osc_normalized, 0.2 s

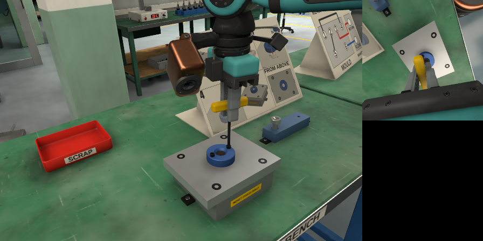R 682 52 172, 1 0 -100, -83 56 -1, 15. Camera 457 479 422, 56 -68 -48, -79 -60 -7

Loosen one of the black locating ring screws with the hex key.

[0.003, -0.002, 0.000, -0.009, 0.004, 0.615, 0.99]
